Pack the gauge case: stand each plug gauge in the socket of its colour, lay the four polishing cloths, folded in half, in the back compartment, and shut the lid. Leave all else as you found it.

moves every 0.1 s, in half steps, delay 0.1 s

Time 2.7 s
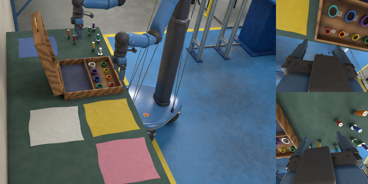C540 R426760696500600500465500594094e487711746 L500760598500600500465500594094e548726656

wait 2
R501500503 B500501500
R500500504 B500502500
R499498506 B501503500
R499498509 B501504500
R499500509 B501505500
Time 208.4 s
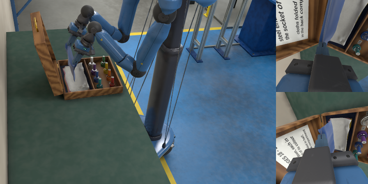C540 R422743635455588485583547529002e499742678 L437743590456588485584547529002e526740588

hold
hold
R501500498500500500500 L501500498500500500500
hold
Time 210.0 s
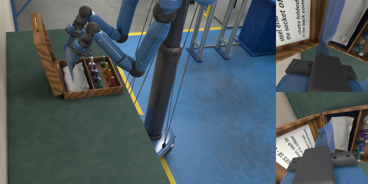C540 R419743632456589485584546528002e497741676 L435743587456588485584547529002e524739587

R482512482 L482512482501500498500
R482514486501502498500 L483512484
R483516489 L482514486
R482520491501500498500 L483522489499500497500
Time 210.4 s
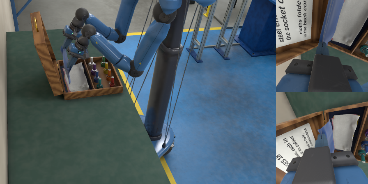C540 R416746629457589485585546528002e494741674 L431746583457589486584546529002e522739586

R483526493 L486526492
R488530497503500499500 L491528496501500498500
R496532500503500497500 L498532499502500496500
R509532504502500494500 L508532501502500496500
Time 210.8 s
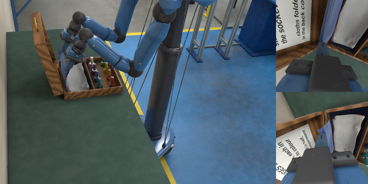C540 R413751627458590486585544529002e494741674 L428751582458590486585544529002e522739586

R519530508 L517530505502500496500
R522530509502500496500 L523528507500500496500
R524528510502500494500 L525528508500500494500
R523528512502500494500 L524528510502500494500
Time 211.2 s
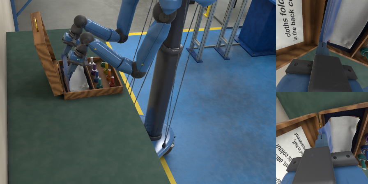C540 R417758629461591487586541529002e497741676 L432758583461591487586541529002e526740585

R521528511502500494500 L524530510502500494500
R522530509503502493500 L523528507502500494500
R524528510503502493500 L525528508501500492500
R524528510502500494500 L525528508501500492500
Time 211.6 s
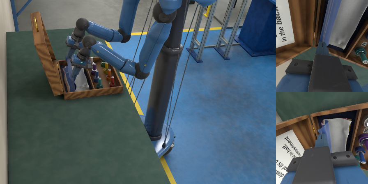C540 R422763631466593488588536529002e501742679 L437764585465593489588537530002e530741585

R522526509502500494500 L523526507502500494500
R522528509505500493500 L522526509502500494500
R522526509505500493500 L522526509500500494500
R522526509502500494500 L523524507500500494500
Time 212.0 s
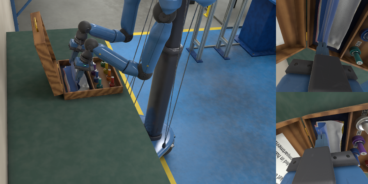C540 R427769632470595490590532530002e505742682 L442769587469595490590532530002e534742585

R522524509502500494500 L523524507502500494500
R521520511502500494500 L523520507502500494500
R520520510 L521520506502500494500
R520518510502500496500 L521518506
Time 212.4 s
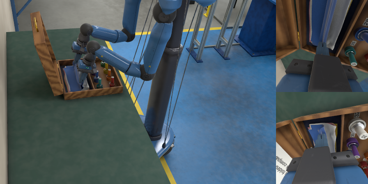C540 R432774634473596491591528531002e508742684 L447774589473596491591528530002e538742585

R518516509502500496500 L519516506502500496500
R516516509502500496500 L517516505500500496500
R516516509503500497500 L517516505500500496500
R514512508 L516512504
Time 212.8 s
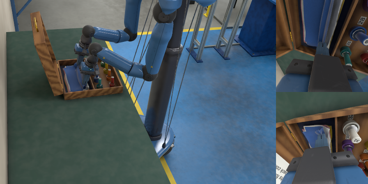C540 R436777636476597491592526531002e512742687 L452777590475597492592526531002e542742585

R512510507501500498500 L514510503501500498500
R507506505
L504502500
hold
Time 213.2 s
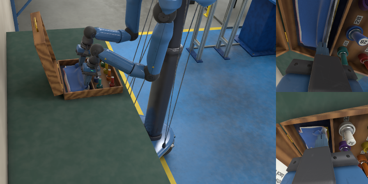C540 R439779637477597492592525531002e514742688 L454779591476597493592525531002e544742584

hold
R499500502503502499520 L499500497499498497520
hold
hold
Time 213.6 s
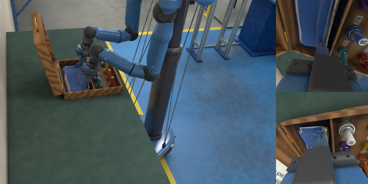C540 R439779637477597492592524531002e514742688 L454779591477597493592524531004e544742584

hold
hold
L500500500
hold
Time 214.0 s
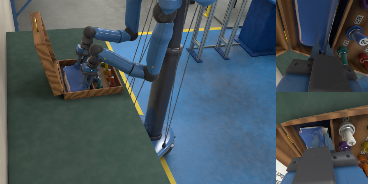C540 R438779637477597493592524531022e513742688 L454779591477597492592524531022e544742584

hold
hold
hold
L499500502
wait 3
R500490500 L502490501
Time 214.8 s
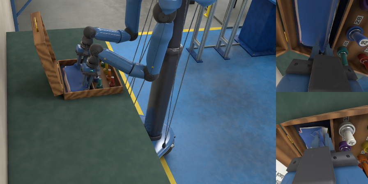C540 R438779637477597493592524531022e513742688 L454779591477597492592524531022e543742584

R502482501 L504480502
R502474501 L504474502
R502470501 L502470501
R502468501499500502500 L500468500499500502500
